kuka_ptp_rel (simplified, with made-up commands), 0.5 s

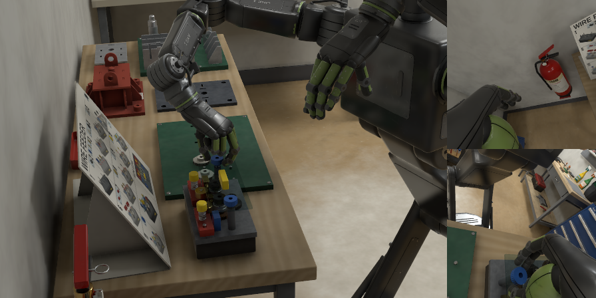R joints 105 48 -114 96 -44 75 88, 409 -187 994, 1 -1 -100, -59 81 -1, 31, tips 15 24 124, 24 69 125, 7 69 125, -10 41 66, -21 40 59. L joints 128 54 -80 113 95 -100 60, 403 210 1279, 0 0 -100, -100 0 0, 96, tips 15 12 123, 21 -106 124, 4 -106 125, -13 -107 122, -28 -104 102. Torso joints 448. Base. Camera 1109 1028 1766, -45 -76 -47, -85 53 -4

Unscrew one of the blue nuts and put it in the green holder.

R: PTP_REL {A1 12.06, A2 11.10, A3 -12.64, A4 18.83, A5 -18.10, A6 -30.55, A7 51.79}
L: PTP_REL {A1 -0.07, A2 -0.11, A3 -0.06, A4 -0.26, A5 -0.08, A6 0.04, A7 -0.16}
